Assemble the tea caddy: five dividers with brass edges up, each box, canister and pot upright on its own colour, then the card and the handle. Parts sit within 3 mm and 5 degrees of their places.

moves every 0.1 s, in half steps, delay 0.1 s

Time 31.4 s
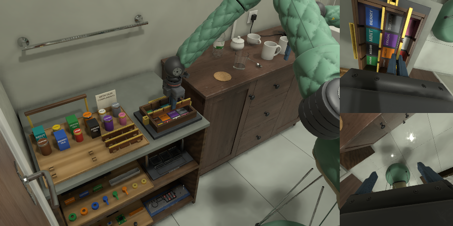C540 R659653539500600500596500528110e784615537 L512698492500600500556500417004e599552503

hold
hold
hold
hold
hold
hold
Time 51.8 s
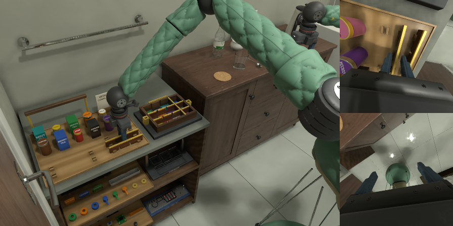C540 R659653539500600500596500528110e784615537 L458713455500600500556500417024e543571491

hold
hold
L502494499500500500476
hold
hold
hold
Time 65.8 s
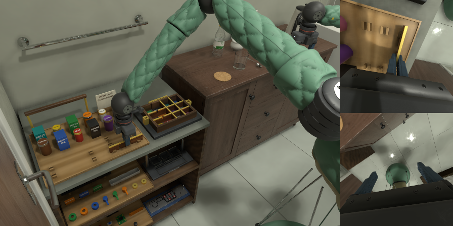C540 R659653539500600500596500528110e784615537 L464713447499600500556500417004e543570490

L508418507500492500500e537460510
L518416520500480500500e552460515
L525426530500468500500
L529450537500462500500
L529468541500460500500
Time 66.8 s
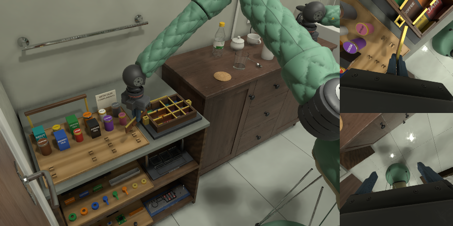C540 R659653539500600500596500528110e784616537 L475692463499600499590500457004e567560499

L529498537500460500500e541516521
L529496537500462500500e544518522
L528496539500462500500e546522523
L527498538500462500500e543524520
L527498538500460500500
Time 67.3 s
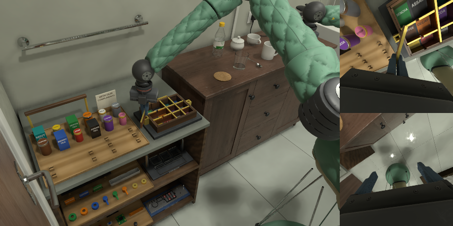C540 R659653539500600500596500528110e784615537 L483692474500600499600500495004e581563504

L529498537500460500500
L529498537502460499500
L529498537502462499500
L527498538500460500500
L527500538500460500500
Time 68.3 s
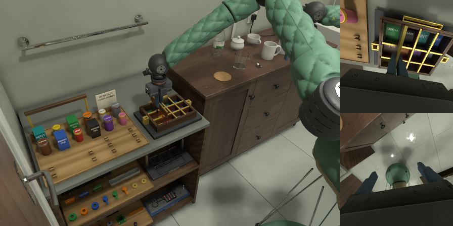C540 R660653539500600500596500528110e784615537 L497697492500600499584500554004e598569509

L499512498
L499502498500500500500
hold
hold
hold
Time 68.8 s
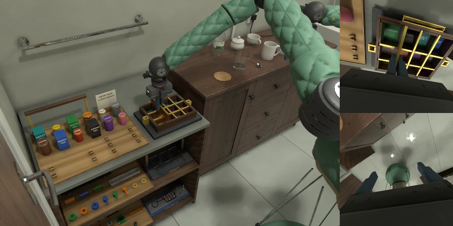C540 R660653539500600500596500528110e784615537 L497699492501600500583500555004e598571510

hold
hold
L497500495
L495500496
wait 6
L499506498
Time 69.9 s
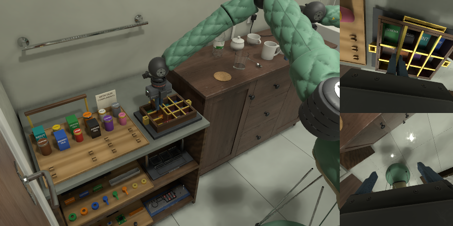C540 R660653539500600500596500528110e784615537 L496700492501600500583500555004e597572510

L499514498
L501520497
L499520498
L499524498
L499526498500498500500
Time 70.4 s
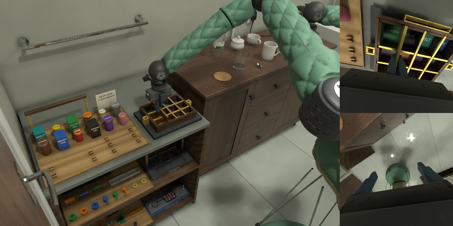C540 R660653539500600500596500528110e784615537 L496704492501600499583500555004e596574510

L501528497
L501528497
L499522498
L499514498501500502500
hold
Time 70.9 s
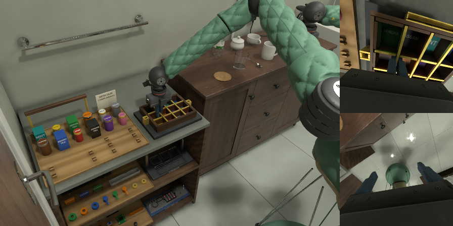C540 R660653539500600500596500528110e784615537 L496711492500600499583500556004e595580511

Le494510501
hold
hold
hold
hold
L499502498500500500511
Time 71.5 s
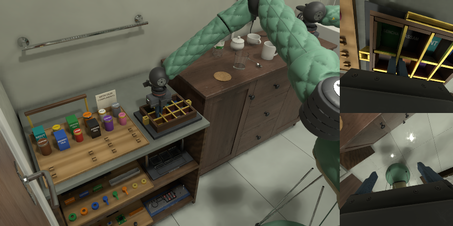C540 R660653539500600500596500528110e784615536 L496711492500600499583501556004e594579511

hold
hold
L498498496
hold
hold
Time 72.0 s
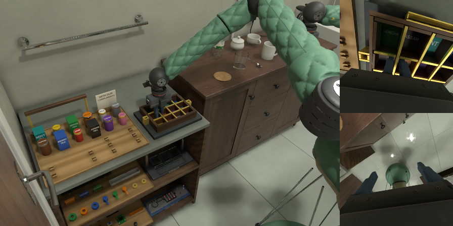C540 R660653539500600500596500528110e784615536 L496712492500600499583501556015e594580511

L501498497
hold
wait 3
L499484498
L499468498
L499440498
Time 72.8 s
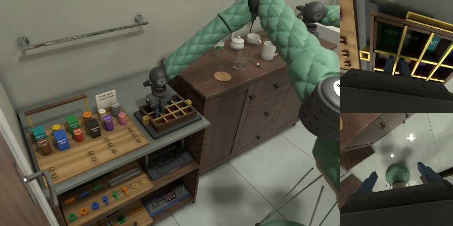C540 R660653539500600500596500528110e784615536 L496709492500600499583501556015e595578511

L495418496
L483400493500508500500e508454489
L467402489502516499500e490452485
L442420481502528499500e461464482
L424444477503536501540e441482484
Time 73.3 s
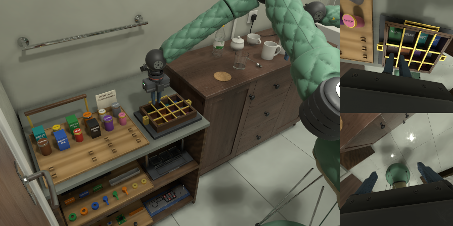C540 R660653539500600500596500528110e784615537 L492688491500600500587500549015e597566508

L414466476501538502540e428494484
L413480474501540502540
L416490475501540502534
L419496476504538503500
L419498476504538503500
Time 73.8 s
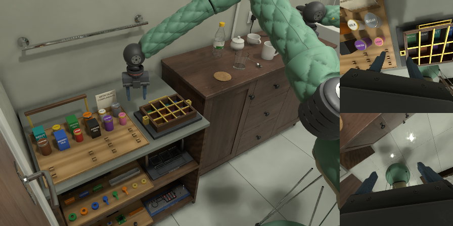C540 R659653539500600500596500528110e784615536 L468682485499600502599501513057e575562502

L415498473502540504500e420514475
L416498475502540504500
L417496477502540504500
L419496476502540504500
L419496476500540504500
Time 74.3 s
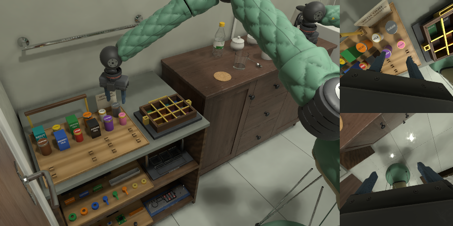C540 R659653539500600500596500528110e784615536 L448682480498600504598503480057e558562496

L419496476501538506500
L421496477503538505500e428522464
L421496477502538504500e428522459
L419496476500540504500e427526458
L419498476501540506500e432532459
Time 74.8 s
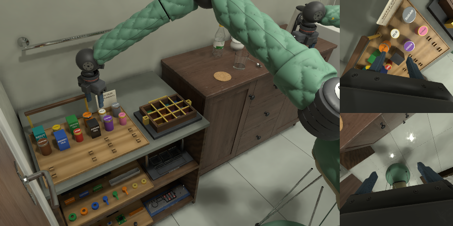C540 R659653539500600500596500528110e784615537 L426682475496600506585506447057e540565486

L419500476501540506500e432538457
L421512477501538506500
L424522477501538506500
L439538480500530504500
L458550486500520504500
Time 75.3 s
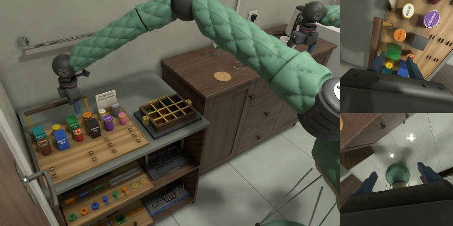C540 R659653539500600500596500528110e784616536 L405686469495600508561510421057e522572474

L479544495501510502500
L494528497501504502500
hold
hold
L504496498
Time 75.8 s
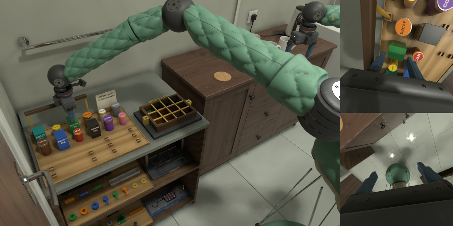C540 R659653539500600500596500528110e784616536 L401695468494599509555510417057e516580470

hold
L502498499
hold
hold
hold
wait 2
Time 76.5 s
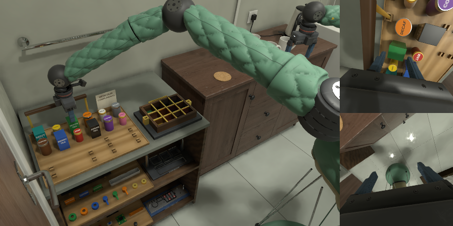C540 R659653539500600500596500528110e784616536 L401695468494599509555511417057e516580470

L506492499
hold
hold
hold
L503504501
L504514503500502500500
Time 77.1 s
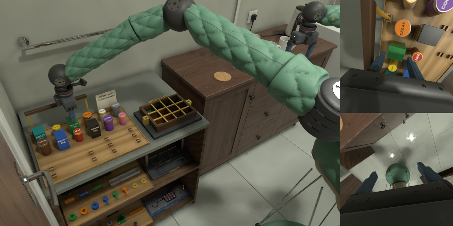C540 R659653539500600500596500528110e784616536 L401695468494599509555511417057e516580471

L504524503
L503528501
L501524502
L501514502
hold
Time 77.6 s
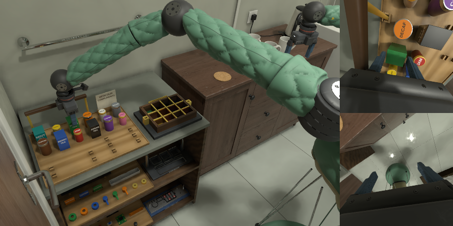C540 R659653539500600500596500528110e784616536 L401701469494599508555510417057e515584471

hold
L504494498502500499489
L502496499
L502496499500500500500
hold
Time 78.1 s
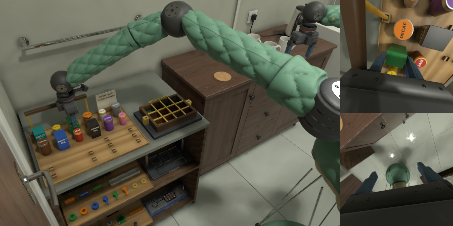C540 R659653539500600500596500528110e784616536 L401702469495599509555510417050e514585471

hold
L502496499501500502496
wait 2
L504496498500500500500
hold
L502490499
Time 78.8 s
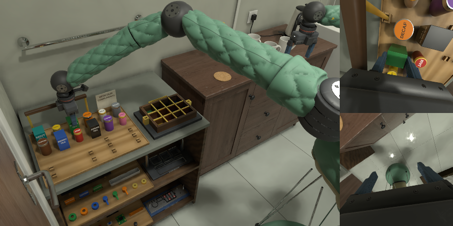C540 R659653539500600500596500528110e784616536 L401702469494599509555510417049e515585471

L502480499
L504456498
L506430499
L516412505e521456509
L538410511
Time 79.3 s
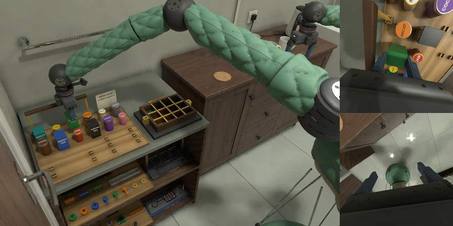C540 R659653539500600500596500528110e784616536 L402693470494599509555511417049e516579471

L563420520
L583440528
L596460534
L599474535
L601484536e575472546
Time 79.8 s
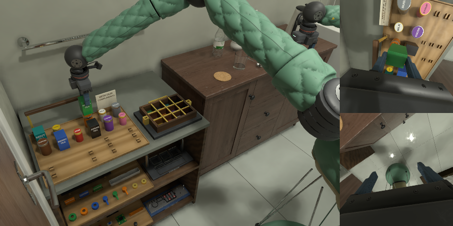C540 R659653539500600500596500528110e784616536 L420677476494599509555511417049e532561479

L606490536e576474543
L605494534e575480541
L606496536e579484541
L604496537499498498500e578490540
L604496537
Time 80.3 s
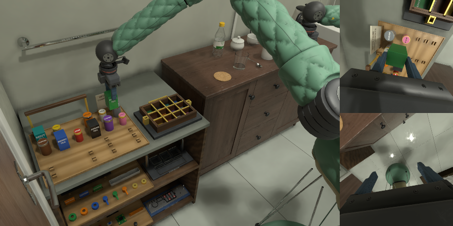C540 R659653539500600500596500528110e784615537 L447676485494599509555511417049e553551488

L603496535
L603500535
L600504534
L599516535e571502525
L581528529e550512521
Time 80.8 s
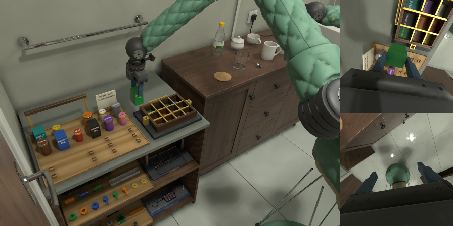C540 R659653539500600500596500528110e784615537 L474677494494599508555510417049e575545495

L561540520e530526522
L534542509e511534521
L513532502e497532515
L503520501e492528511
L499506498502500499500e496522509
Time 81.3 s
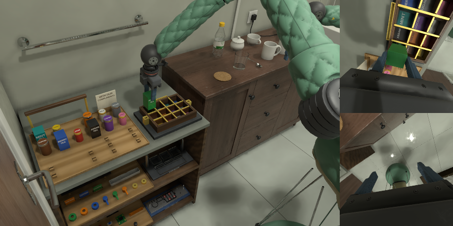C540 R659653539500600500596500528110e784615537 L486687498495600508556510417049e582547498

hold
hold
hold
hold
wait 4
L498500496
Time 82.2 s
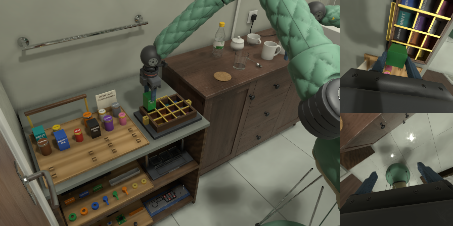C540 R660653539500600500596500528110e784615537 L485687498495599509556510418049e582548498

hold
hold
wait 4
L500504500e502526512
L498512501501502502500e506538519
L500516500e511548524
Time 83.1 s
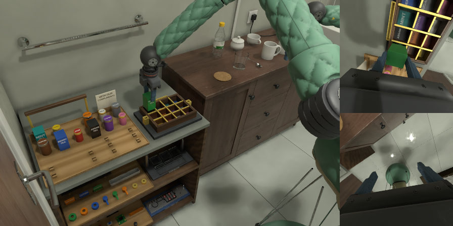C540 R660653539500600500596500528110e784615536 L485688498495599509555510417049e582550499

L500518500e508548523
L501524497e502546520
L501528497
L499530498
L498530496
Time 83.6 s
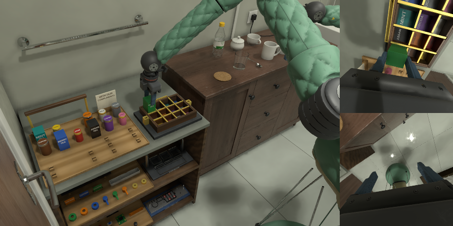C540 R660653539500600500596500528110e784615537 L485695499494599509555511417049e582557502

L500522496502500499500
L501512497
hold
L501500497
hold
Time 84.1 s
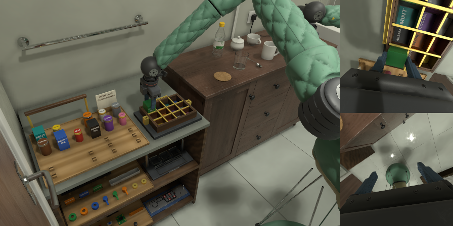C540 R660653539500600500596500528110e784615537 L485699499495599510555511417049e581559503

hold
hold
L499500498500500500510
L499500498500500500508
hold
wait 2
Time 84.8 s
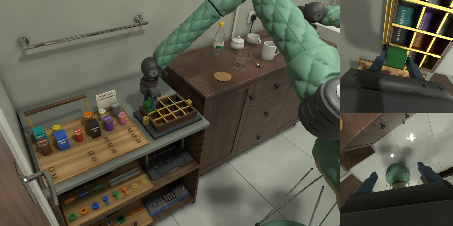C540 R660653539500600500596500528110e784615537 L485700499495599509555511417057e581559503

hold
L500484496
L494470494
L479448486
L461436474499500498500
L437440459496500497500
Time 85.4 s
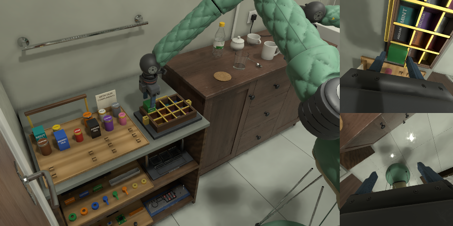C540 R660653539500600500596500528110e784615537 L483694498494599510555511417057e581556502

L420456448496500497503e440510485
L405472442496500497500e423518480
L401484440496500497500e416530479
L400492438495500498500e413540479
L404496440495500498500
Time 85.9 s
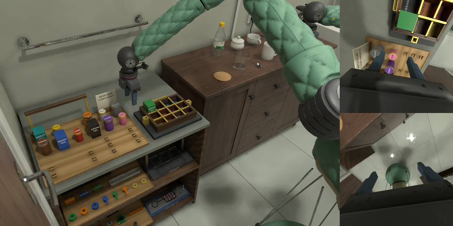C540 R659653539500600500596500528110e784615536 L460684484497600506555506417060e561556495

L402498437495498498500
L406500440496500497500
L407508441497500499500
L413518445497500499500
L430532454497500499500
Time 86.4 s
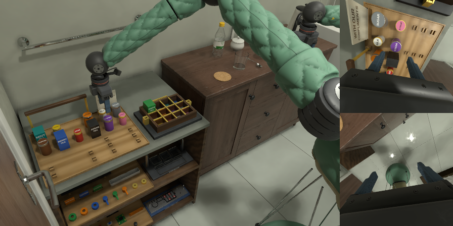C540 R659653539500600500596500528110e784615536 L437685471499600502555502417060e543564488

L454542470497500499500
L478536485e470546491
L494522494
L501508497
L504502498
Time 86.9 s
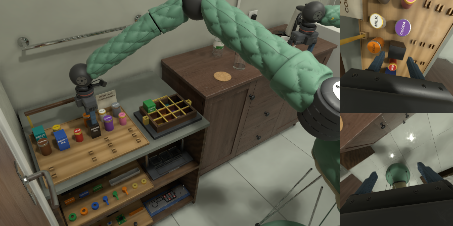C540 R659653539500600500596500528110e784615536 L425694464501600500555500417060e531574483

hold
hold
hold
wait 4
L504494500
hold
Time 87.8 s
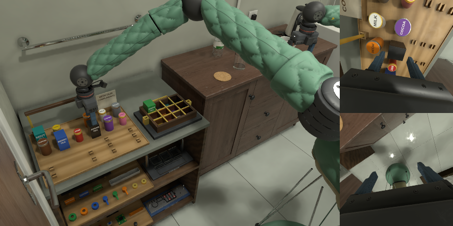C540 R659653539500600500596500528110e784615536 L425695464500600500556500417060e531574483

L504494500
hold
hold
L502508499
L502520499
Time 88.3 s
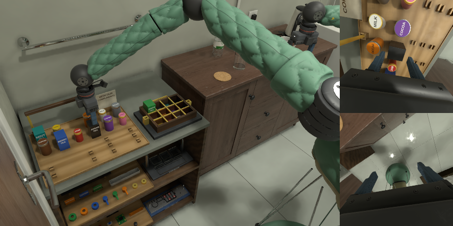C540 R659653539500600500596500528110e784615536 L425695464500600500555500417060e532574484

L501534497
L502540499
L502534499
L502518499501502502500
L504506498
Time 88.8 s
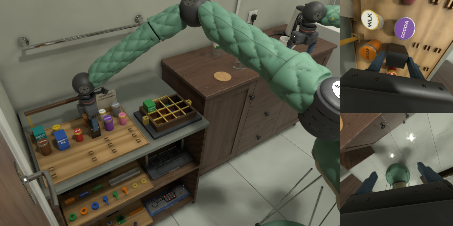C540 R659653539500600500596500528110e784615536 L425704464500600500555500417060e530580484

hold
hold
L502496499500500500486
hold
hold
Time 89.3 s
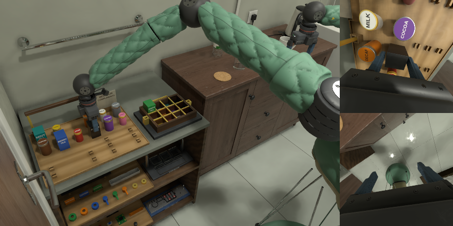C540 R659653539500600500596500528110e784615536 L425705464500600500555500416049e529581484

hold
hold
L502496499500500500496
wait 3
L502482499
L501464497
L504434498
L504412498
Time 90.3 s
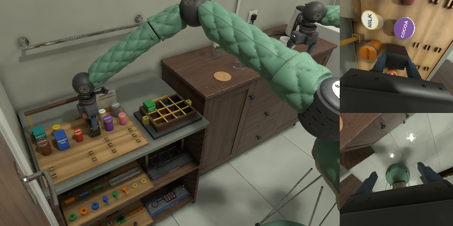C540 R659653539500600500596500528110e784615536 L425702464500600500555500416049e530579484

L505394502e525452505
L515396506e529454507
L538412520e548460522
L563432536e566464535
L584456550e580474543
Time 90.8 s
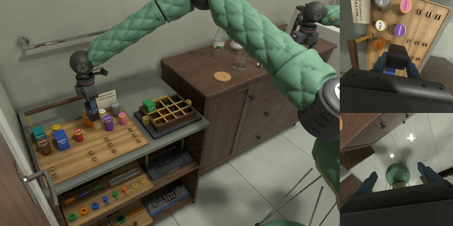C540 R659653539500600500596500528110e784615536 L429679466500600501555501416049e538564485

L594472556e588480545
L599488558500498500500e588490545
L599492558e589494543
L601496557e593498541
L602496558e593502538
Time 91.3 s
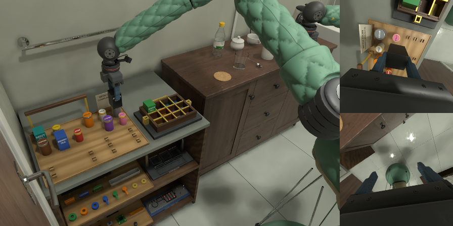C540 R659653539500600500596500528110e784615537 L455673481499600500556501417049e566554496

L603496560e597502536
L600498559e595506533
L599502558e593510529
L598510559e591514526
L591526555500500500500e580524525
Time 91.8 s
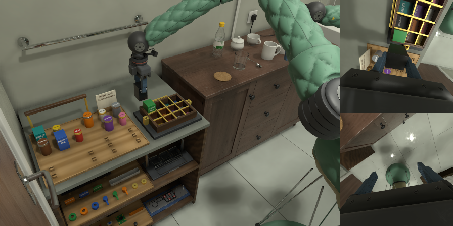C540 R660653539500600500596500528110e784615537 L479673495499600500556501417049e587552501

L577544545e559536525
L552562529e530546522
L525566512e501550518
L505554502e487544514
L499532498500500500500e490530510
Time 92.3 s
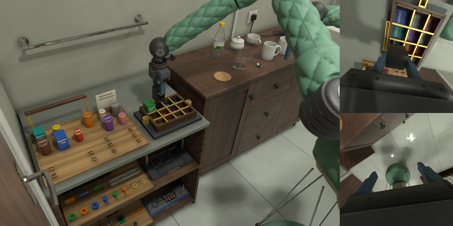C540 R660653539500600500596500528110e784616537 L496686505499600500556500417049e600558506

L499514498
L501502497
hold
hold
hold
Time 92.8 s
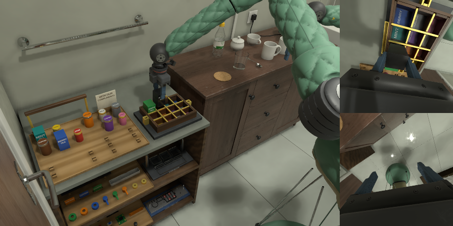C540 R660653539500600500596500528110e784615536 L496690505499600500556500417049e599560507

hold
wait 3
L498498496
L495500496
hold
L496500497
